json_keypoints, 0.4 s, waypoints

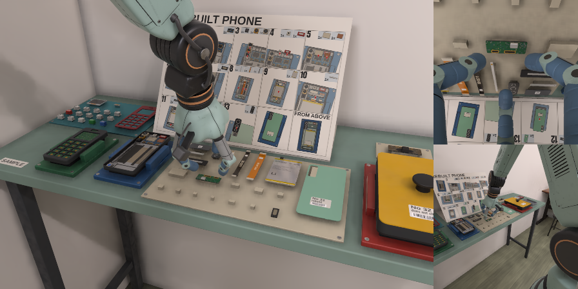R 486 -79 41, 32 2 -95, 38 91 15, 49, tips 0 -33 147, 28 16 147, -28 16 147. Camera -39 -345 397, 79 38 -48, 42 -91 -2
{"arm": {"points": [448.6, -81.1, 155.0, 473.2, -110.3, 36.1, 499.7, -47.2, 46.2], "thumb": [0.0, -32.9, 146.7], "index": [27.7, 16.2, 147.0], "middle": [-28.4, 16.3, 146.9]}}

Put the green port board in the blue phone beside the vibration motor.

{"arm": {"points": [447.6, -79.5, 138.9, 471.9, -109.9, 20.1, 498.7, -46.3, 29.8], "thumb": [0.0, -33.2, 147.0], "index": [28.1, 16.3, 147.1], "middle": [-28.7, 16.6, 147.0]}}
